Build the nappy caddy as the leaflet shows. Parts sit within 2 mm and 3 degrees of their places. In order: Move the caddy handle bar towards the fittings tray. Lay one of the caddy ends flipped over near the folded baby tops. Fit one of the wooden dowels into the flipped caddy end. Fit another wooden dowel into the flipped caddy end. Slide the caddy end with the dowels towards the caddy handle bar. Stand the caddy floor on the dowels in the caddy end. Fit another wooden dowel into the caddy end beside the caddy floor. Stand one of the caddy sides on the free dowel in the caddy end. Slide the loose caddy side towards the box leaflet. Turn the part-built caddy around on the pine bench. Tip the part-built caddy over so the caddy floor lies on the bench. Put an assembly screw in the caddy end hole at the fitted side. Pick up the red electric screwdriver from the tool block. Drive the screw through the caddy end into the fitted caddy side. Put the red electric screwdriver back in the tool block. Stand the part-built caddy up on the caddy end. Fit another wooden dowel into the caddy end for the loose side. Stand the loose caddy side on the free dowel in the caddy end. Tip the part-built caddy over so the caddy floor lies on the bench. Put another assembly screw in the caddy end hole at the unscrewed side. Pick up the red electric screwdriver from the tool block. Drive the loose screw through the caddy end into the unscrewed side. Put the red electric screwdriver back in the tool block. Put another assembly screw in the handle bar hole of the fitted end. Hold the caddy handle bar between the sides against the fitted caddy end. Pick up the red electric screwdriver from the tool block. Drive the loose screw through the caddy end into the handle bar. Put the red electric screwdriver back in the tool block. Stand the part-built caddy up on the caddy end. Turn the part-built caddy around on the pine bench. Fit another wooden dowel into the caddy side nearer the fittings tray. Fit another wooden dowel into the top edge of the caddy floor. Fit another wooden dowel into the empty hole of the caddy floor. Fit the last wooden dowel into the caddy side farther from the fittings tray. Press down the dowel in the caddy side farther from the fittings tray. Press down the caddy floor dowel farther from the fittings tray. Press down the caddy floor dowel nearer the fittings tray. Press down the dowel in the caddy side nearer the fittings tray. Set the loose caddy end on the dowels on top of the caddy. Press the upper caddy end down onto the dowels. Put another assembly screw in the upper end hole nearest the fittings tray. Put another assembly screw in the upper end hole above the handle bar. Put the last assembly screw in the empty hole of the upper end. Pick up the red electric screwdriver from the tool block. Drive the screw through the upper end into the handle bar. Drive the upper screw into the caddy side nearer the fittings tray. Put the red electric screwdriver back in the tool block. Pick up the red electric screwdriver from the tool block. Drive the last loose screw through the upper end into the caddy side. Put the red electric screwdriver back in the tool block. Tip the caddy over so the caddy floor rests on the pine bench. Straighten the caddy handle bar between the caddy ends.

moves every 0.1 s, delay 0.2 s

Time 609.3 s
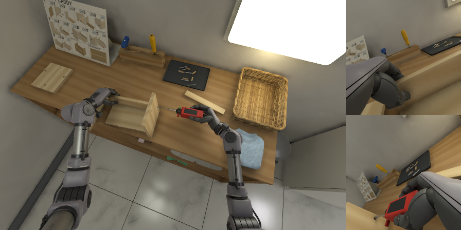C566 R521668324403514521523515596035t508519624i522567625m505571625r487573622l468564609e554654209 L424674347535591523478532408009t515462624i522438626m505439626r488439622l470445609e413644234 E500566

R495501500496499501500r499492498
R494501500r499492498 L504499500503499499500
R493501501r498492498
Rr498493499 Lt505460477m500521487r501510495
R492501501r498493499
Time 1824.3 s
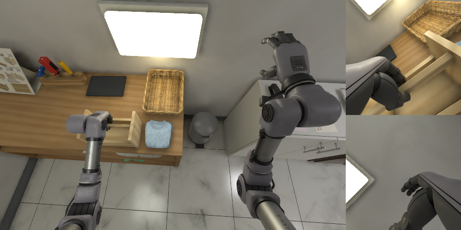C566 R571591336505567574492427567078t515501625i525593625m505594625r485594622l462593608e564643240 L413689317499598480494480402010t514465624i522440625m505440625r488441621l470444609e422650224 E500566

L500501501486500501500i498525489r500505498l499501500
L500502501485499500500
L500503501484499501500t508455473m500512495l499500500
L500503501485500501500
L500504499486500501500
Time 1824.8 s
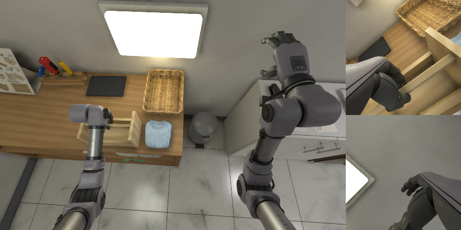C566 R571591336505567574492427567078t515501625i525593625m505594625r485594622l462593608e564643240 L413689317498592462495462408012t515467624i522440625m505440624r488441621l470445609e425646235 E500566

L500505498486500500500i498525489r500504499
L500505497486499500500
hold
hold
L500506494
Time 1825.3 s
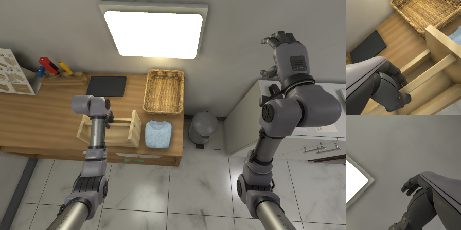C566 R571591336505567574492426567078t515501625i525593625m505594625r485594622l462593608e564643240 L413688318497587451495451413013t515467624i522440625m505440624r488440621l470445609e426643242 E500566

hold
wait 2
L500507494492500501500
hold
L500508495491500500500m500511496
L500509495490499500500
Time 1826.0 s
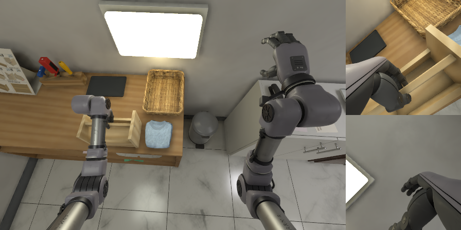C566 R571591336505567574492427567078t515501625i525593625m505594625r485594622l462593608e564643240 L413688318497587451494451413013t515468624i522440625m505440624r488441621l470445609e426644242 E500566

L500509496490499500500
L500508496490499500500t508452472i498523490m500509497r500503499
L500508495490500500500
L500508495490500501500t507451472i498524489m500511496r500504499
hold
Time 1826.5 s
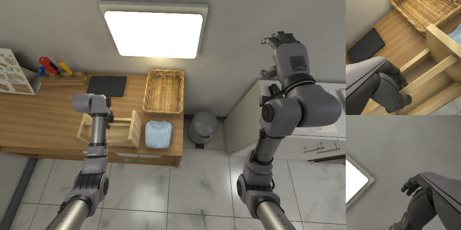C566 R571591336505567574492427567078t515501625i525593625m505594625r485594622l462593608e564643240 L413689318497585448495448415014t515470624i522441624m505441623r488441620l470445609e427642244 E500566

hold
hold
L500506494498499500500t503472490i499512496m500505499r500501500
L500504493504499499500t501500500i500501500m500501500r500501500
L499503492507500499500t500501500i500499500m500499500r500499500l500499500
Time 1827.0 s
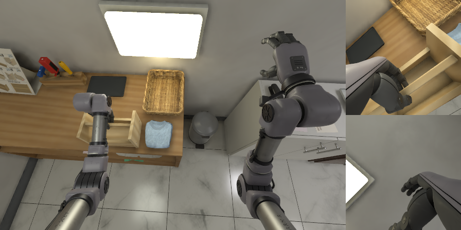C566 R571591336505567574492426567078t515501625i525593625m505594625r485594622l462593608e564643240 L413689318497586449495449414014t515471624i521442624m505441623r488441620l470445609e427643244 E500566

L500499496509500499500
L500499496509500500500t500500499i500499500m500499500r500498500l500498500
L500497496508500500500t500501500i500499500m500499500r500498500l500498500
L500497498505500500500t500505500i500496500m500495500r499494500l499495500
L500497499t500507501i501490501m500489501r499490501l498492501
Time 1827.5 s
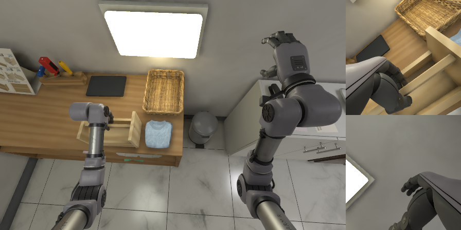C566 R571591336505567574492427567078t515501625i525593625m505594625r485594622l462593608e564643240 L413689317498593464494464407019t515472624i522438624m505438623r488439621l470443609e424647233 E500566

L500498500t500508500i501485500m500486501r499488501l497487501
Lt500505500i501490501m500491502r499491501l498489501
L500499501i500496501l498490500
Li500501501
Li500501500r500499500
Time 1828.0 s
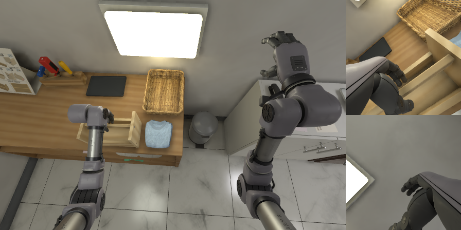C566 R571591336505567574492427567078t515501625i525593625m505594625r485594622l462593608e564643240 L413688317498594466494466406041t515481624i523425625m505425625r487426622l467429610e424647232 E500566

Ll500498500
L500498500
L500487501500501500500
L501475502
L501472502500501500500
L501477502500501500500
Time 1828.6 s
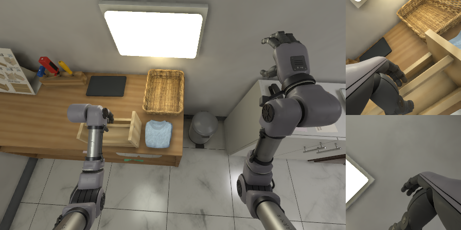C566 R571591336505567574492427567078t515501625i525593625m505594625r485594622l462593608e564643240 L413684317498594466494466406041t515481624i523426625m505425625r487425622l466425610e423647234 E500566

L500487501
L500494500
hold
hold
L500509499503500499500
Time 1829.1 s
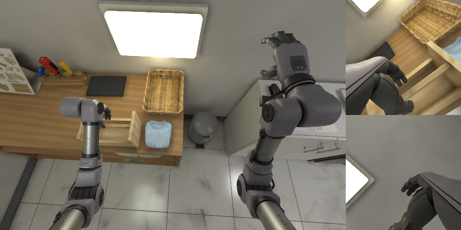C566 R571591336505567574492427567078t515501625i525593625m505594625r485594622l462593608e564643240 L413676317497594466493466406041t515481624i523426625m505425625r487425622l466425610e423646235 E500566

L499518498507499499500
L499524495509498500500
L499524496510498500500
L500520497508499499500
L499516498507499499500
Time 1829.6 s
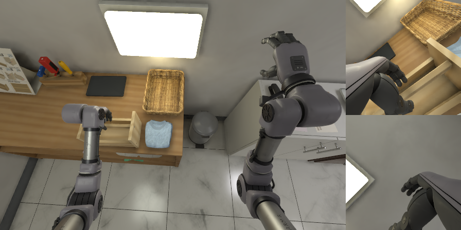C566 R571591336505567574492427568078t515501625i525593625m505594625r485594622l462593608e564643240 L413683317498597475494475403041t515481624i523426625m505425625r487425622l466425610e422649227 E500566

L500509499
hold
hold
hold
Lt500498500i500501500m500502500r500502500l500501500
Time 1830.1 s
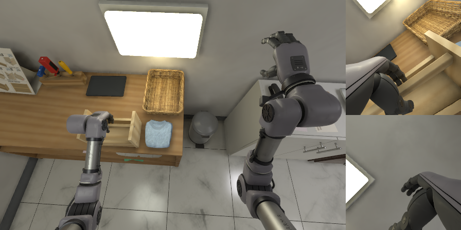C566 R571591336505567574492427567078t515501625i525593625m505594625r485594622l462593608e564643240 L413689316500598482495482402041t515481624i523426625m505425625r487425622l466425610e421650222 E500566

Lt500495500i500505500m500505500r500505500l501504500
Lm500505500
Lt500496500i500505500m500505500r500505500l501504500
Lt500496500i500505500m500505500r500505500l501505500
Lt500496500i500505500m500505500r500505500
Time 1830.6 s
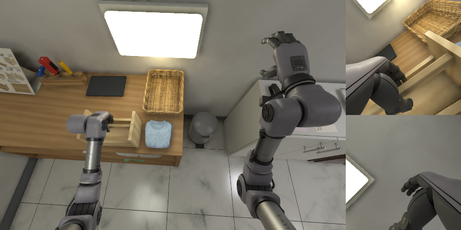C566 R571591336505567574492427567078t515501625i525593625m505594625r485594622l462593608e564643240 L413689316500598482495482402031t515476624i522431625m505431625r487430622l467429610e421650222 E500566

Lt500496500i500505500m500505500r500505500l501505500
Lt500496500i500505500m500505500r500505500l501505500
Lt500496500i500505500m500505500r500505500l501506500
Lt500496500i500505500m500506500r500505500l501506500
Lt500496500i500501500m500501500r500505500l501506500
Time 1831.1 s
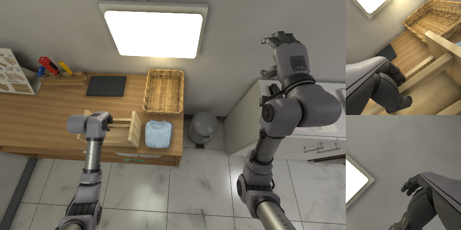C566 R571591336505567574492427567078t515501625i525593625m505594625r485594622l462593608e564643240 L413689316500598482495482402018t515471624i522438625m505438626r488438622l468436610e421650222 E500566

Lt500496500r500505500l501506500
Lt500495500m500499499r500500499l501506500
Lt502484494i499511496m500508497r500504499l501503500
Lt504467484i498520492m500512495r500506498l500504499
Lt507456473i498526488m500516493r501507497
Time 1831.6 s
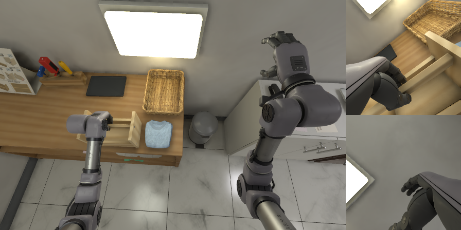C566 R571591336505567574492427567078t515501625i525593625m505594625r485594622l462593608e564643240 L413689316500598482495482402013t515467625i522439625m505439625r488440622l470444610e421650222 E500566

Lr501508497
Ll500504499
Lr501507497l500504499
Ll500504499
Ll500504499
L499500500
L499501500497499501500
L499502501493499501500
L499502501490499501500
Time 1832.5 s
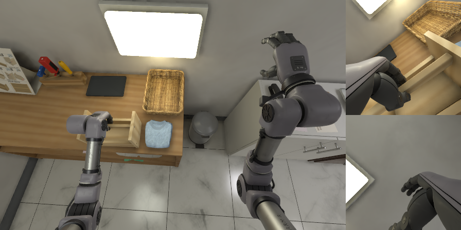C566 R571591336505567574492427567078t515501625i525593625m505594625r485594622l462593608e564643240 L413689316500598483494483402009t515465624i521441625m505441625r488442621l470445609e421650222 E500566

L499503501488499501500
L499503501487499501500r500505498l499503499
L499504501486499501500
L499505501485499501500i498523490m500513495l499501500
L499505501484500501500r500504499l499500500
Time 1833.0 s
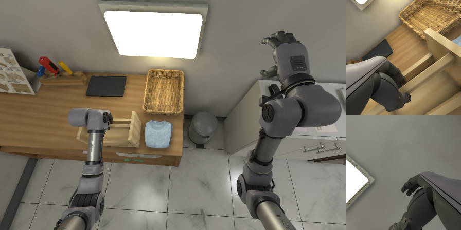C566 R571591336505567574492427567078t515501625i525593625m505594625r485594622l462593608e564643240 L413689317498595468495468405011t515467624i521442624m505442624r488442621l471447609e424648232 E500566

L499506500484500500500i498522490m500512496r500503499l499500500
L499507499485499500500l500501500
L499508497486499501500
L499508497486500501500t507452473i498523489m500513495r500504499
L499508496487500500500
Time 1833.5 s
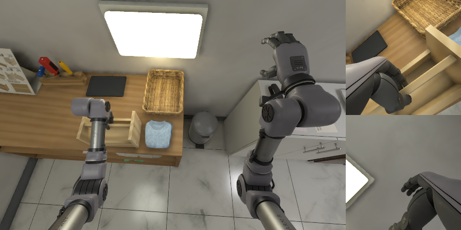C566 R571591336505567574492427567078t515501625i525593625m505594625r485594622l462593608e564643240 L413689318498588452496452412013t515470624i521443624m505442624r488443620l471447609e426644242 E500566

hold
L499507494491499500500
hold
hold
hold
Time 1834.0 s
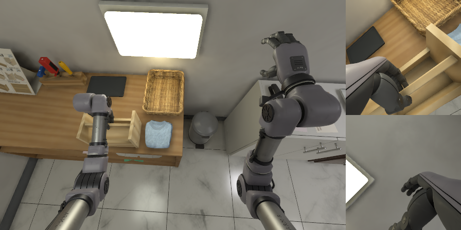C566 R571591336505567574492427567078t515501625i525593625m505594625r485594622l462593608e564643240 L413689318497584447496447416014t515472624i521443623m505443623r488443620l471448609e427642245 E500566

L499505494498500500500t503472490i499511496m500506498r500502500
L499503493504500500500t500501500i500501500m500501500r500501500
L499502492507499500500i500499500m500499500r500499500l500499500
L499499496509499500500
L499498496509500499500t500500499i500499500m500499500r500498500l500498500
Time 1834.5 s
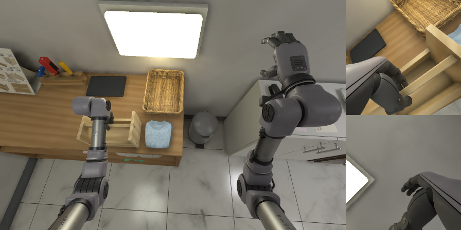C566 R571591336505567574492427567078t515501625i525593625m505594625r485594622l462593608e564643240 L413689317497589455496455411017t515474624i521442624m505442624r488443621l471448609e426645239 E500566

L500497496508500499500t500501500i500499500m500499500r500498500l500498500
L499497498505500500500t500505500i500496500m500495500r499494500l499495500
L500497499t500507500i501490500m500488500r499489500l498492500
Lt500508501i501484501m500485501r499488501l497487501
L500498500t500504500i501489501m500490501r499490501l497484501
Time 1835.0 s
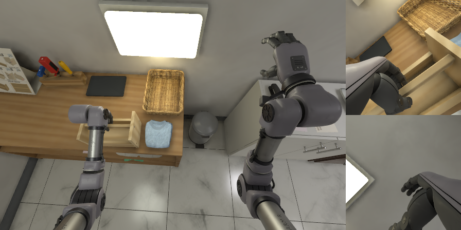C566 R571591336505567574492427567078t515501625i525593625m505594625r485594622l462593608e564643240 L412688316498594466496466406026t515477624i522437624m505436624r488436621l470443609e424648232 E500566

Ll497487500
Lr500497500l498492500
hold
hold
L501487502500501500500
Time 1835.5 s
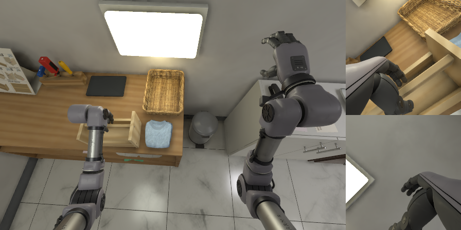C566 R571591336505567574492427567078t515501625i525593625m505594625r485594622l462593608e564643240 L412687316498594466496466406040t515481624i523426625m505426625r487426622l466425610e424648232 E500566

L501475503500502500500
L501470504500503500500
L501477502
L501486501
hold
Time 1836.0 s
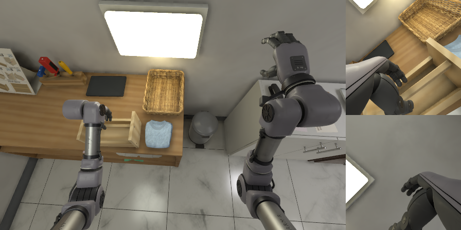C566 R571591336505567574492427567078t515501625i525593625m505594625r485594622l462593608e564643240 L413677317497594466493466406040t515481624i523426625m505426625r487426622l466425610e423646235 E500566

hold
hold
L500486500502500500500t500504500i500496500m500496500r500496500l499496500
L500472500504500500500t500508500i501493500m500492500r499492500l498493500
L499463499509500499500t500511500i501490500m500489500r499489500l498493500
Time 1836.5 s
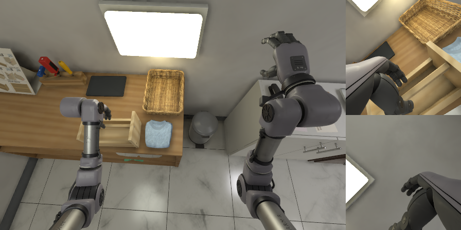C566 R571591336505567574492427567078t515501625i525593625m505594625r485594622l462593608e564643240 L413675317497594466493466406041t515481624i523425625m505425625r487425622l466424610e423646236 E500566

L499462498514501499500t500511500i501489500m500489500r499489500l498490499
L499463496518500499500t500511500i501489500m500489500r499489500l498490499
L500466496519500499500t500512500i501489500m500489500r499489500l498490498
L500468497519500499500t500512500i501489500m500489500r499489500l498491497
L500468497519500499500t501512500i501490500m500489500r499490500l498491496
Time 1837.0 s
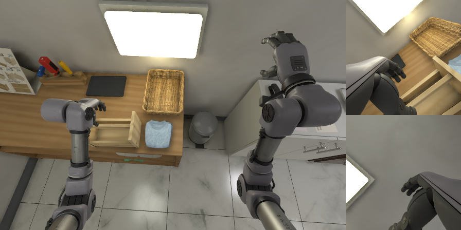C566 R571591336505567574492427568078t515501625i525593625m505594625r485594622l462593608e564643240 L413656317498600491493491401074t515497624i525409625m505408625r485408622l463409608e414646228 E500566

L500469497518500499500t501511499i501489499m500489500r499489500l498491496
L500473497516500499500i501494499
L500478498513500500500t500503499i500496499
L500484499510500500500i500499500
L500491500
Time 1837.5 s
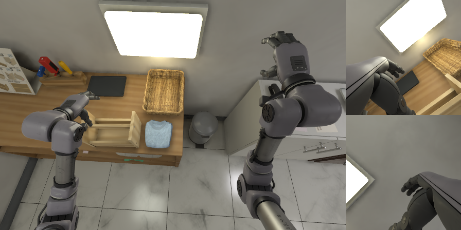C566 R571591336505567574492427567078t515501625i525593625m505594625r485594622l462593608e564643240 L413641317499598521492521402096t515512623i526395624m505394625r484394622l460398603e404645217 E500566

L500497500502500499500
hold
hold
hold
hold
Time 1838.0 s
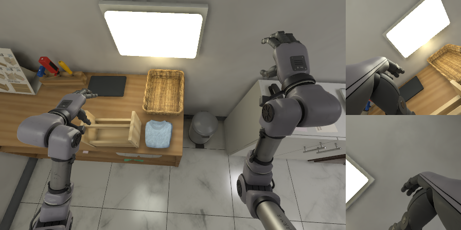C566 R571591336505567574492427567078t515501625i525593625m505594625r485594622l462593608e564643240 L413639317500597526493526404096t515512623i526395625m505394625r484394622l460398603e401644215 E500566

hold
hold
hold
hold
hold
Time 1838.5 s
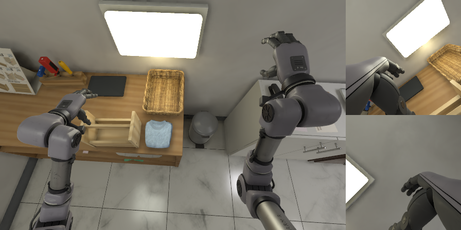C566 R571591336505567574492427567078t515501625i525593625m505594625r485594622l462593608e564643240 L413639317500597526493526404096t515512623i526395625m505394625r484394622l460398603e401644215 E500566

hold
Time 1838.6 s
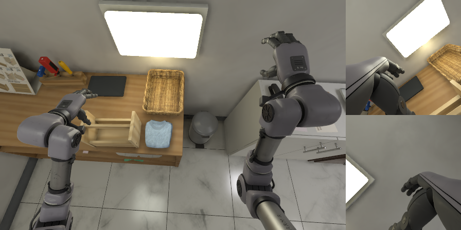C566 R571591336505567574492427567078t515501625i525593625m505594625r485594622l462593608e564643240 L413639317500597526493526404096t515512623i526395625m505394625r484394622l460398603e401644215 E500566

hold
hold
hold
hold
hold
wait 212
done
